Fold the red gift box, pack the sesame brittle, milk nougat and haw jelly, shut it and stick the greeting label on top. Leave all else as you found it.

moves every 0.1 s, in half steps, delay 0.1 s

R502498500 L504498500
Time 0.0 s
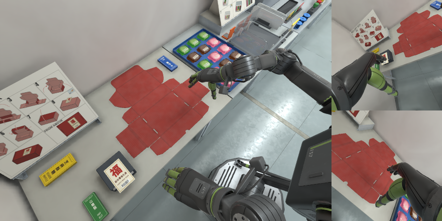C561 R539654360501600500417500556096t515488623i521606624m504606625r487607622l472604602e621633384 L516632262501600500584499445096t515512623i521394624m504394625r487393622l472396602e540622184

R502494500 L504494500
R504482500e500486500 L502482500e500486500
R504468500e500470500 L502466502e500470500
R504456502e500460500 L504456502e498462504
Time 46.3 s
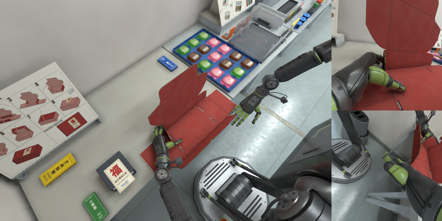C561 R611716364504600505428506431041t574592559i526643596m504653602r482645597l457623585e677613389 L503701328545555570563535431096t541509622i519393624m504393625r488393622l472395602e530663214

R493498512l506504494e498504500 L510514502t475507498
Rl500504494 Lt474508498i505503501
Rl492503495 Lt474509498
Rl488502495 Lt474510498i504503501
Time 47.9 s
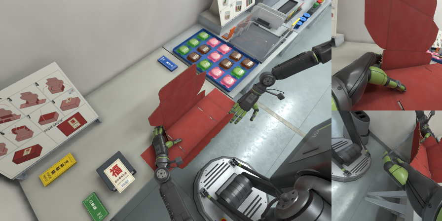C561 R610716367505600505429507430041t574592559i526643596m504653602r482645597l467629578e677615388 L503702328545555570563536431096t541510621i522397625m504393625r488393622l472395602e530664215

Rl488501496 Lt472506499
Rl488500497 L510516498t471505499
Rl489498500 Lt470505499
Rl493497502 Lt469505499
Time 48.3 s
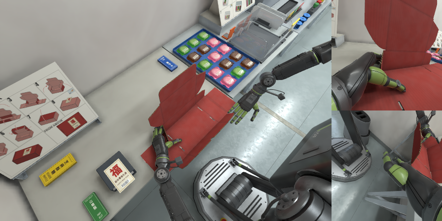C561 R610716367505600505429507430041t574592559i526643596m504653602r482645597l456628577e677615388 L503701328545555570563536431096t540510621i521398625m504393625r488393622l472395602e530664215

Rl500497504 Lt468505499
Rl508496506 Lt467505499
Rl513495508 Lt467505498
Rl513492509 Lt466504498
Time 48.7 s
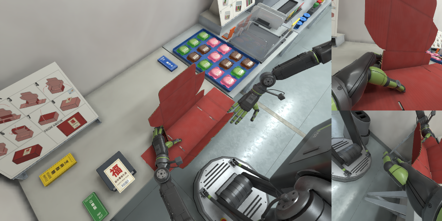C561 R610716367504600505429507430041t574592559i526643596m504653602r482645597l456624583e677615388 L503701328545555570564536431096t539510622i521398625m504393625r488393622l472395602e530664215

Rl509493507 Lt465504498i501510502
Rl504497503 Lt465503498
Rl495504497 L508516496t465503498
Rl492506494 Lt464503498
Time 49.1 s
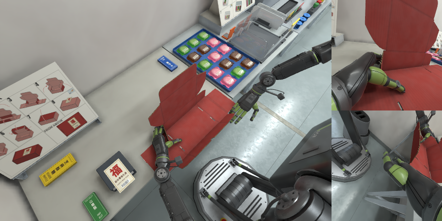C561 R610716367505600505429507430041t574592559i526643596m504653602r482645597l469616592e677615388 L504701328546555570563535431096t538511621i520400625m504393625r488393622l472395602e529663215

Rl489506492 Lt463503498
Rl487505492
Rl487505490 L508516496t462503497i503509502
Rl489503492 Lt462502497
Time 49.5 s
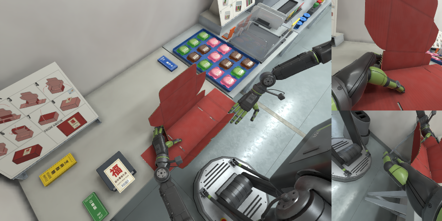C561 R610716367505600505429507430041t574592559i526643596m504653602r482645597l459624584e677615388 L504701328546555570563534431096t537511622i520400625m504393625r488393622l472395602e529663215

Rl495502494 L508522496t461502496
Rl502504494 L508528496t461502496
Rl510505494 L508530498t460502496
Rl511505494 Lt459502496
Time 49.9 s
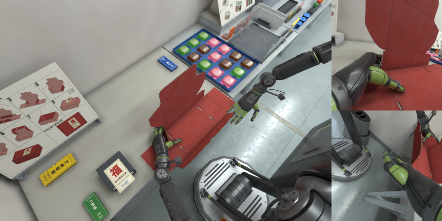C561 R610716367505600505429507430041t574592559i526643596m504653602r482645597l453626579e677615388 L504701328547554570564534431096t537510622i521401626m504393625r488393622l472395602e529663215

Rl510504495 Li502506502
Rl502499502
Rl497495508 Lt460502496
Rl495493509
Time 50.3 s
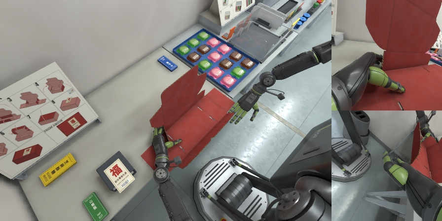C561 R610716367505600505429507430041t574592559i526643596m504653602r482645597l465630575e677615388 L503701328547554569563534430096t537511622i522401626m504393625r488393622l472395602e529663215

Lt462495499i501505502m500503500
Rl499497503 Lt463493500i499499499m500514501
Rl499498502 Lm500514500
Rl498498503 Lm500511500
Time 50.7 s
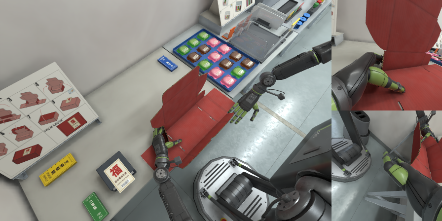C561 R610716367505600505429507430041t574592559i526643596m504653602r482645597l461623584e677615388 L504701328547554569563534430096t538511622i522397625m504398626r488393622l472395602e529663215

Rl499500501 L508530500
Rl500501500 Li501503500
Rl501501498 Li501503500
Rl500501498
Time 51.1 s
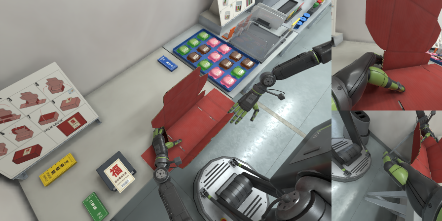C561 R610716367505600505429507430041t574592559i526643596m504653602r482645597l460623586e677615388 L504701328547555569562534430092t538510623i520397625m504409626r488393622l472395602e529663215

Rl500502497
Rl499503496
hold
hold
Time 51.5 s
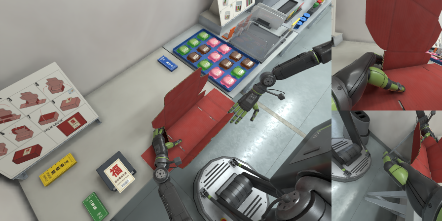C561 R610716367505600505429507430041t574592559i526643596m504653602r482645597l460622586e677615388 L504701328548555569562534430091t539509622i521397625m504409626r488393622l472395602e528663215

hold
L508526502
hold
hold
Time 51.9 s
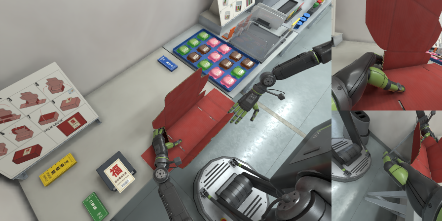C561 R610716367505600505429507430041t574592559i526643596m504653602r482645597l460624585e677615388 L504701328548555569562534429091t538509622i521398625m504409626r488393622l472395602e528663215

L508526500
hold
L508526502
hold
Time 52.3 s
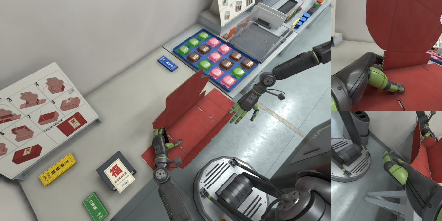C561 R610716367505600505429507430041t574592559i526643596m504653602r482645597l460624584e677615388 L504701327548555569562534429090t538509622i520398625m504409626r488393622l472395602e528663215

hold
R513486479494512506500
R526472453487526513500
R523460447487530515500e578494470 L508524500
R506458450489530516500e563496471
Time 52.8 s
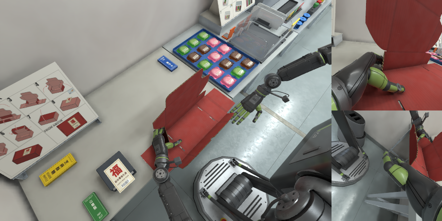C561 R613713361500600500422500437041t574592559i526643596m504653602r482645597l460624584e684614386 L504701328548555569562534429090t538509622i520399626m504409626r488393622l472395602e528663215

R482482467491530514500e527508485
R463508486494528510500e492522500
R454502508500514496500e471518511
R453480530507500484500
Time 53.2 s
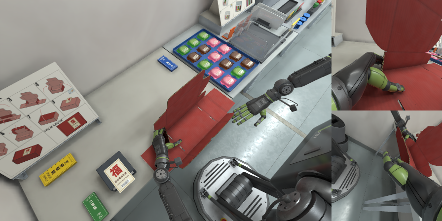C561 R610708354489599495411489456041t574592559i526643596m504653602r482645598l460624584e691616382 L504701327548555569562534429089t537508622i520399626m504409626r488393622l472395602e528663215

R452460542509496480500
R448450544509494482500
R440446535509488484500r498501499
R435448523509482484500r496502497
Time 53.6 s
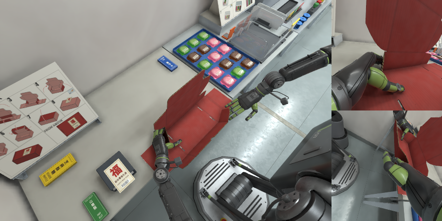C561 R600701361502600501411502454041t574592559i526643596m504653602r484644599l460624584e682614387 L504701327548555569562534429089t537508622i520399626m504409626r488393622l472395602e528663215

R432452507511476484500r496503496
R434456491513474483500m499502498r499501498
R441462477515474481500m498502498r502499501
R447462473513476483500e404470505
